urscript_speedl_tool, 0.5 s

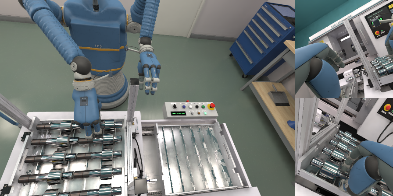R -146 740 303, 10 99 -6, 9 -6 -99, 20, tips 25 60 197, 38 107 196, 6 107 190, -17 49 128. L 90 654 508, 4 71 -70, -23 69 69, 116, tips 26 -6 198, 37 -148 199, 7 -148 200, -17 -49 148. Camera 908, 13 82 55, 99 -16 0

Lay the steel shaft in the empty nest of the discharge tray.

speedl(in_tool([-0.002, -0.001, 0.000, 0.00, 0.00, 0.00]), a=5) # right
rq_move(247) # right
set_thumb([0.011, 0.031, -0.003]) # right
set_index([-0.001, -0.012, -0.003]) # right
set_middle([0.007, -0.017, 0.002]) # right
set_ring([0.000, 0.000, 0.000]) # right
speedl(in_tool([0.002, 0.000, 0.000, 0.00, 0.00, 0.00]), a=5) # left
rq_move(62) # left
set_thumb([0.000, 0.000, 0.000]) # left
set_index([0.000, 0.000, 0.000]) # left
set_middle([0.000, 0.000, 0.000]) # left
set_ring([0.000, 0.000, 0.000]) # left
